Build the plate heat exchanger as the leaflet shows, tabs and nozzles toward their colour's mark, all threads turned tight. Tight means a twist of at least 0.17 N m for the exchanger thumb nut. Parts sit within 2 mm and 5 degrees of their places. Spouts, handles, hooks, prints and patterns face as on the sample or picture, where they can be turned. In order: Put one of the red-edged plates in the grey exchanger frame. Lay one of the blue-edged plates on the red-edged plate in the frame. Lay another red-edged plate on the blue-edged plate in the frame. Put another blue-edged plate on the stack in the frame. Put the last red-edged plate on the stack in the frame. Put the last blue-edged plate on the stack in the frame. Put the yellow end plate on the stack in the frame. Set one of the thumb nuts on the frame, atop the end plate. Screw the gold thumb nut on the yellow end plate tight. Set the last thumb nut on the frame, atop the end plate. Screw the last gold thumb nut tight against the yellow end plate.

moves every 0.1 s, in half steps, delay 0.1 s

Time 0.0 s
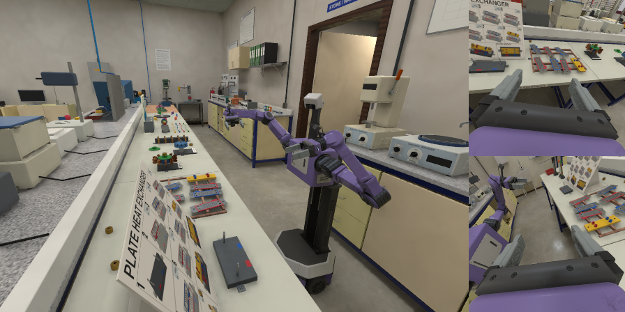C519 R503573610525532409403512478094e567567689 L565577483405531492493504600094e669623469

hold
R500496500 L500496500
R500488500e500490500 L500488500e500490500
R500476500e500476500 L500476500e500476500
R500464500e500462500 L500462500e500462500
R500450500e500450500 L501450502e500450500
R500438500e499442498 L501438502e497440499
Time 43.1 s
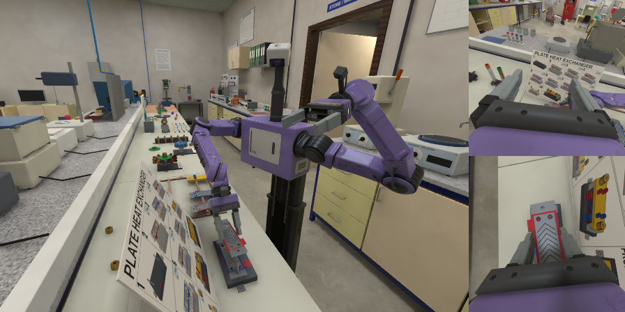C519 R501620388522581446407501463051e464553494 L539524375418531452451504587094e639570408

R498520488
hold
hold
R500500500
hold
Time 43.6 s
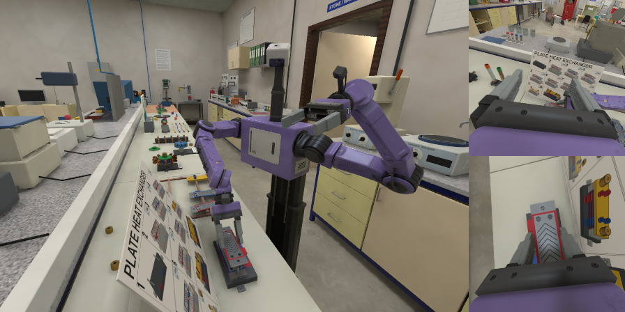C519 R501623385520581445406500466051e466555492 L539524375418531452451504587094e639570408

hold
R500502500
R498504501500502500500
R498510501
R500516500
R500522500
R500524500
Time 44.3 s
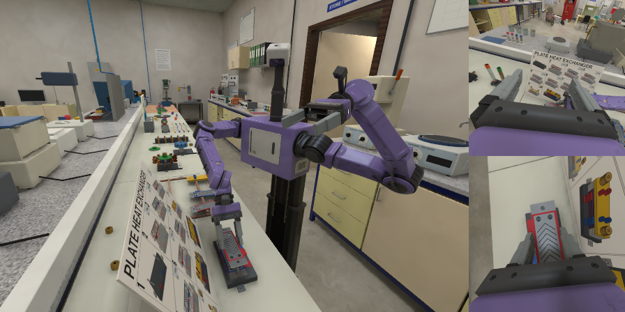C519 R501625385520581444406500467051e466556492 L539524375418531452451504587094e639570408

R500522500
R501518502
R501514502
R501510502
R500508500
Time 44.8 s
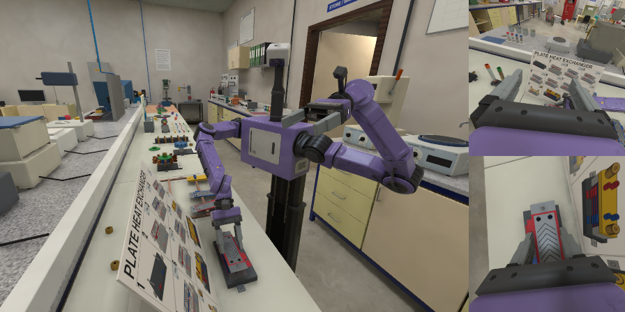C519 R501629385520581444406500467051e466558492 L539524375418531452451504587094e639570408

hold
hold
hold
hold
R499510503e503500497
R499522503
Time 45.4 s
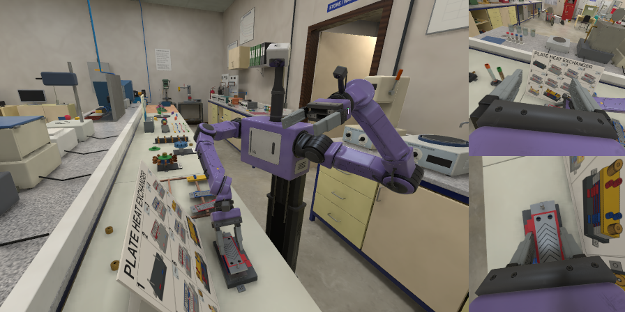C519 R501630385520581444406500467051e466558492 L539524375418531452451504587094e639570408

R499528503
R500526500
R500518500
R500510500
hold
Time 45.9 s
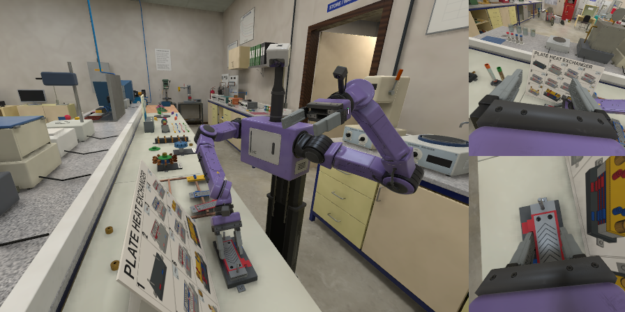C519 R500634385520581444406500467051e467560491 L539524375418531452451504587094e639570408

hold
hold
R500502500500500500516 L500500500500500500473
hold
L500500500
hold
